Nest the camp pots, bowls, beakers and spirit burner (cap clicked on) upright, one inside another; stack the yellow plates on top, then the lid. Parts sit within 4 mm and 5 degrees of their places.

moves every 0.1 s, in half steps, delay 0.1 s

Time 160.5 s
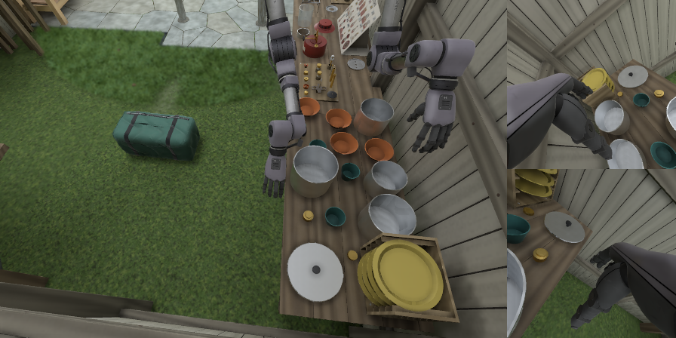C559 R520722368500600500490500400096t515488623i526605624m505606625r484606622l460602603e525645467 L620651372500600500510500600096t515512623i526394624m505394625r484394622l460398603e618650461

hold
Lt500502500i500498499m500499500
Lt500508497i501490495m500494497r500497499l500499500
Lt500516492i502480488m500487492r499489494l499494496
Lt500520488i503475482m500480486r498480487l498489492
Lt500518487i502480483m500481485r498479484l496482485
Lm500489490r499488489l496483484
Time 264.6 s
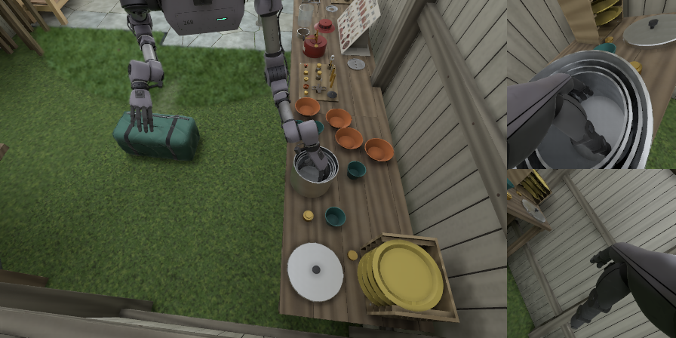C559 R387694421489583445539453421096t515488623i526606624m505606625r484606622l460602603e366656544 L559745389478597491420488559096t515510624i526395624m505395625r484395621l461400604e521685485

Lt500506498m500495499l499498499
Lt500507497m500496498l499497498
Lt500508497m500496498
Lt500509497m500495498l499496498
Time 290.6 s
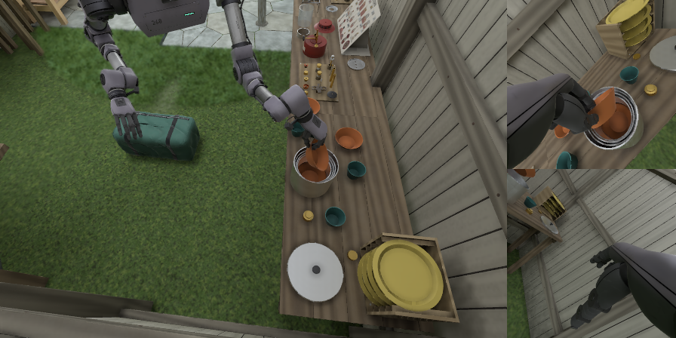C559 R375694412504583445558453434096t515488623i526605624m505606625r484606622l460602603e323656525 L551697394495600502407495535000t515459623i521446625m505447624r488457556l472460550e488668469

L502500502
hold
Lt500493498i499507497m500506497
Lt500495499i500506498m500505497
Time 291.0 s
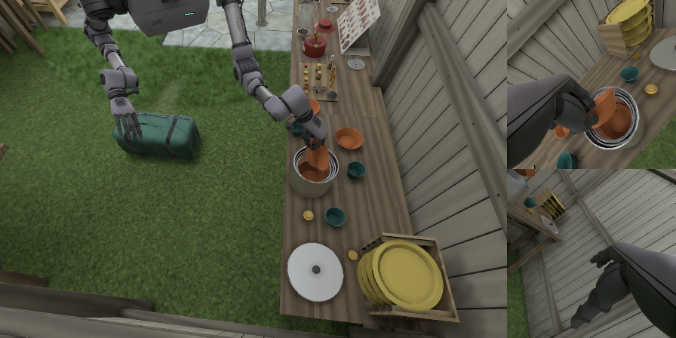C559 R375694412504583445558453434096t515488623i526606624m505606625r484606622l460602603e323656525 L551697395495600502407495535000t515459623i521446625m505447624r488457556l472460550e489668469

hold
L498510500
L497530503
L497556503
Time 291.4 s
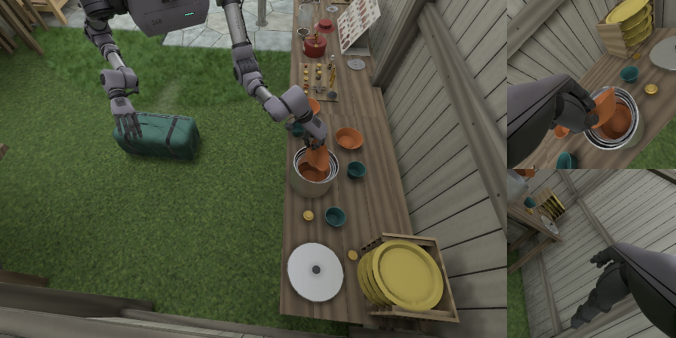C559 R375694412504583445558453434096t515488623i526606624m505606625r484606622l460602603e323656525 L551700395495600502407495535000t515460623i521446625m505447624r488457556l472460550e488669470

L498576502502500500500
L500584500
L500584500t501491497
L502582500t501489496i500506497
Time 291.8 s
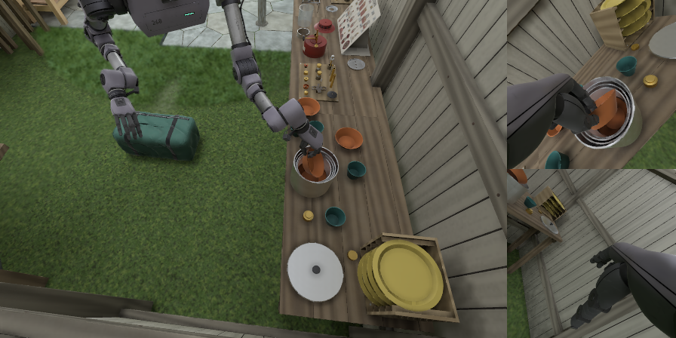C559 R375694412504583445558453434096t515488623i526606624m505606625r484606622l460602603e323656525 L551717395495600503407494535000t515461624i521447625m505448624r488457556l472460550e488671472

L504572499t502487495i499507497m500506497
L506558499
L504542499
L502524500t501494498i500504499m500503499
